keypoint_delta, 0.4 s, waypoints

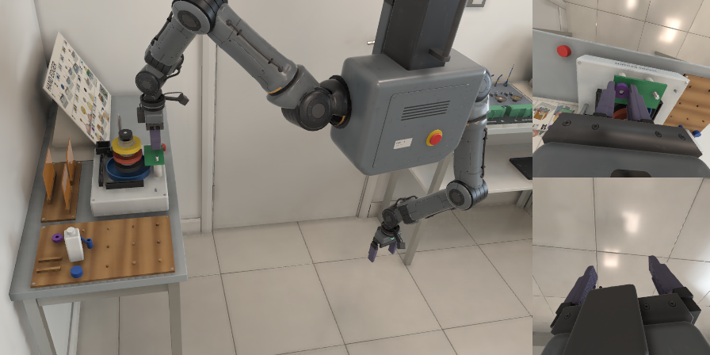R 574 1398 1374, 0 100 0, 87 0 49, 94. L -260 844 1233, 0 100 0, 23 0 -97, 24. Base. Camera 1777, 5 61 79, 100 -8 0

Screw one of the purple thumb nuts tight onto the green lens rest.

R500500500 L500500500503500486497500513 B500500500
